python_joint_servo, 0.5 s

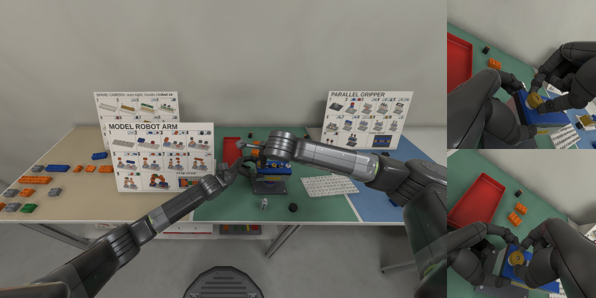R joints 70 42 -80 115 39 -87 81, 476 -149 988, 0 0 -100, 99 -16 0, 8, tips 10 31 123, 17 61 125, 6 45 62, -10 43 56, -22 42 51. L joints 31 14 -58 87 26 -12 89, 476 -147 953, 0 -98 -21, -100 0 0, 51, tips 15 -13 125, 24 -79 125, 6 -79 126, -10 -43 56, -22 -42 51. Torso joints 375. Base. Head 0 45. Camera 76 -3 1469, 70 0 -71, 0 -100 0
right.servo_j([1.230, 0.727, -1.395, 2.008, 0.676, -1.521, 1.414])
right.gripper.move(0.008)
right.move_thumb(0.010, 0.031, 0.123)
right.move_index(0.017, 0.061, 0.125)
right.move_middle(0.006, 0.045, 0.062)
right.move_ring(-0.010, 0.043, 0.056)
right.move_little(-0.022, 0.042, 0.051)
left.servo_j([0.537, 0.250, -1.015, 1.518, 0.456, -0.215, 1.562])
left.gripper.move(0.051)
left.move_thumb(0.015, -0.013, 0.125)
left.move_index(0.024, -0.079, 0.125)
left.move_middle(0.006, -0.079, 0.126)
left.move_ring(-0.010, -0.043, 0.056)
left.move_little(-0.022, -0.042, 0.051)
torso.move(0.375)
base.move(0.000, 0.000, 0.000)
head.move(0.001, 0.784)

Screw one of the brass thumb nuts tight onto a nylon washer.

right.servo_j([1.227, 0.718, -1.392, 2.004, 0.672, -1.542, 1.434])
right.gripper.move(0.000)
right.move_thumb(0.029, 0.070, 0.102)
right.move_index(0.023, 0.028, 0.107)
right.move_little(-0.022, 0.042, 0.050)
left.servo_j([0.540, 0.251, -1.018, 1.514, 0.460, -0.210, 1.562])
left.gripper.move(0.037)
left.move_thumb(0.019, -0.055, 0.112)
left.move_index(0.022, -0.054, 0.119)
left.move_middle(0.006, -0.058, 0.120)
left.move_ring(-0.010, -0.043, 0.055)
head.move(0.000, 0.784)
